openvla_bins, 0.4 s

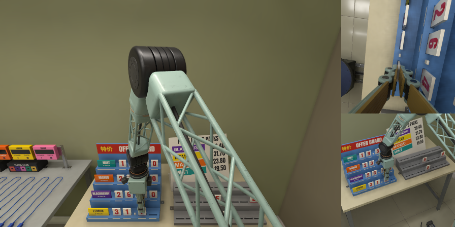R -157 517 849, 0 94 34, 0 -34 94, 4. Base. Camera 857, 0 -94 -34

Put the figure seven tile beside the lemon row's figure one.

128 128 128 128 128 128 24 128 128 128
